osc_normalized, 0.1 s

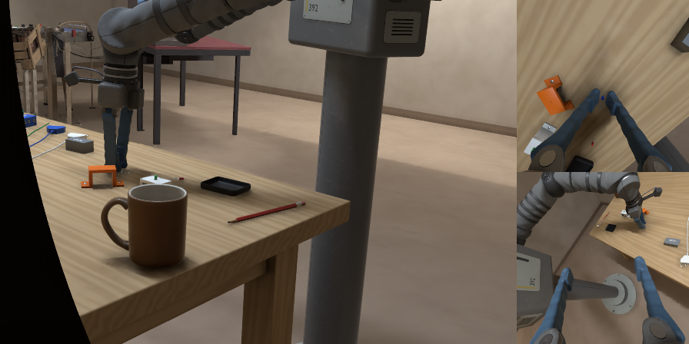R 398 -223 1139, 1 80 -60, 84 -33 -43, 124. L 634 41 820, 4 -4 -100, -70 -72 0, 14. Camera 1085 1230 1169, -53 -80 -27, -84 54 5

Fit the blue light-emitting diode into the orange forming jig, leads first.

[0.000, 0.000, 0.000, 0.000, 0.000, 0.000, -1.00, -0.001, 0.004, 0.000, 0.004, 0.008, 0.001, 0.77]
